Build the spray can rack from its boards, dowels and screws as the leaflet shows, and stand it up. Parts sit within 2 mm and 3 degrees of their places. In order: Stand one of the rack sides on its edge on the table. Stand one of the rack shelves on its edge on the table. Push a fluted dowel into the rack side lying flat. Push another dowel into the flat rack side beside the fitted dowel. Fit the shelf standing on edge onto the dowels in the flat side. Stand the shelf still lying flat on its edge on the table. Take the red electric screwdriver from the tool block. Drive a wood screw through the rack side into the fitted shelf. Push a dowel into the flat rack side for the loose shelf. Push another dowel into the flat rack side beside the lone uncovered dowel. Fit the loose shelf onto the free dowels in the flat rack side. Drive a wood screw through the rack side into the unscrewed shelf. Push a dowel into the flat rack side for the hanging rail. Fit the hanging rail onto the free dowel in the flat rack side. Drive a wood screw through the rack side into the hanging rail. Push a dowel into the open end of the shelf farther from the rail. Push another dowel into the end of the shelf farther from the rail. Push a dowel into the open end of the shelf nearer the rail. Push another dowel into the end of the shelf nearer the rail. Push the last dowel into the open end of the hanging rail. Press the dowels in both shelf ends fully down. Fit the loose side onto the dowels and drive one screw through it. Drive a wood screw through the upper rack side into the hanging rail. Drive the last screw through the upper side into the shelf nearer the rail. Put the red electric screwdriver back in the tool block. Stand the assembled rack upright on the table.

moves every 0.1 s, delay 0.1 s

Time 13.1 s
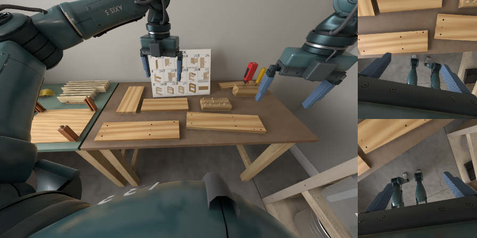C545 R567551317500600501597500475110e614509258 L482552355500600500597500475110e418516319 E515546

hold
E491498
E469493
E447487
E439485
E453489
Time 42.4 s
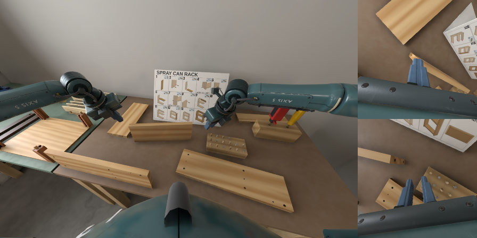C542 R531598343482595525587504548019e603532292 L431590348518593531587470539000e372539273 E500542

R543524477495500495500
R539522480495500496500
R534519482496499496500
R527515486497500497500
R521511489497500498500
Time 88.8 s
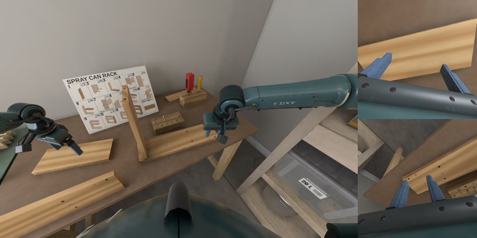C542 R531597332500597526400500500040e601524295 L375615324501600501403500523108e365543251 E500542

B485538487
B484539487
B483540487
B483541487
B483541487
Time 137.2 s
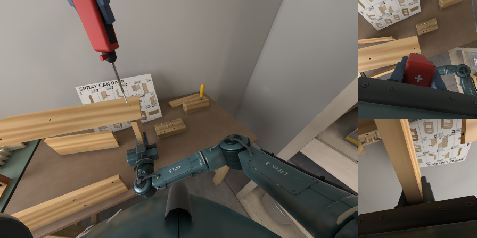C542 R453601336471499596404499471018e539577299 L455504330504597526599499486042e400486274 E500542

L499504510
L499501505500499500500
hold
hold
hold
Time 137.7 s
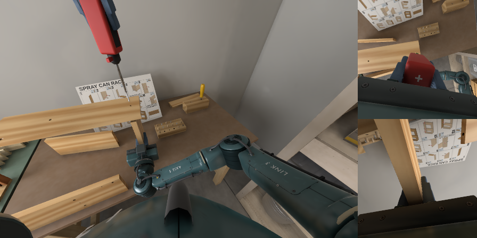C542 R453601336471499596404499471018e539578299 L454507335503597526600499491042e401487276 E500542

L500503500
L500507501
L500509501
L500508501
L500507501
L500506501
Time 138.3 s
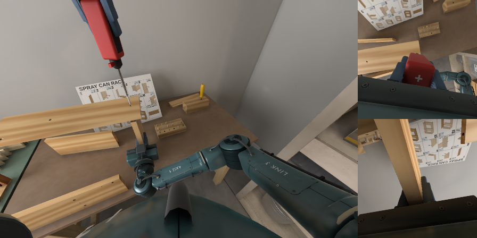C542 R453601336471499596404499471018e539578299 L454510335503597526600500490042e400488277 E500542

L500508500
L500509500
L500507500
hold
hold
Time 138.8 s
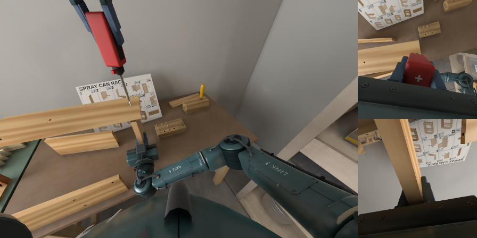C542 R453601336471499596404499471018e539578299 L454514335503597526600499490042e398490277 E500542

hold
L499505501
L500510501
L500513501
L500511500
L500510500
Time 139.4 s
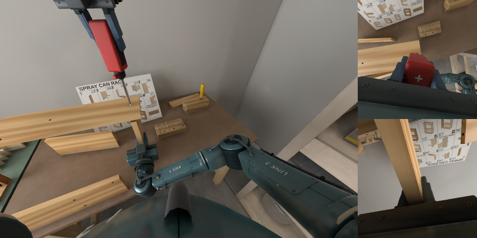C542 R453601336471499596404499471018e539578299 L454518335503597526600499491042e397491277 E500542

L500513501
L499515502
L499515502
hold
hold
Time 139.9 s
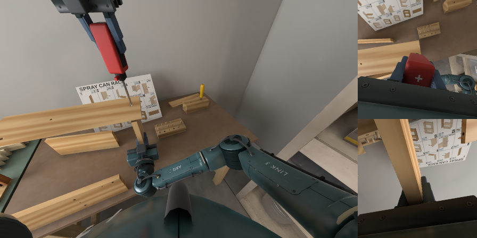C542 R453601337471499596404498471018e539578300 L454518335504596528600499491042e396492277 E500542

L499515503
L499515502
L499515502e499502500
L499515502
L499515503
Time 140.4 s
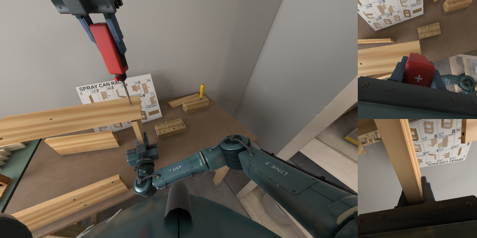C542 R453601337471499596404498471018e539578300 L454519335503596528600499491042e396491277 E500542

L499515503
L499515502
L499515502
L499515502
hold
